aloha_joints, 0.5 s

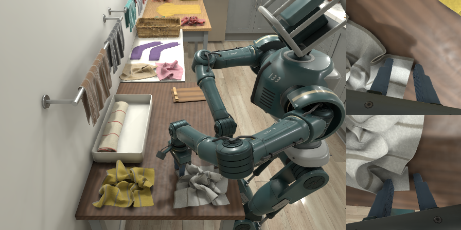R joints 94 -15 -112 93 -87 66 -91, 286 141 19, 1 1 -100, 29 -96 0, 33. L joints 94 35 -114 101 -92 69 -90, 447 151 18, 0 2 -100, 41 -91 -2, 33. Torso joints 355. Base. Camera 459 842 819, 1 -80 -61, -100 0 -2
[1.632, 0.614, -1.988, 1.767, -1.605, 1.203, -1.573, 0.30, 1.643, -0.263, -1.955, 1.620, -1.524, 1.160, -1.580, 0.30, 0.355, 0.000, 0.000, 0.000]

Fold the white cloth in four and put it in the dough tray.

[1.620, 0.609, -1.992, 1.759, -1.615, 1.192, -1.572, 0.30, 1.629, -0.268, -1.969, 1.609, -1.534, 1.151, -1.581, 0.30, 0.355, 0.000, 0.000, 0.000]
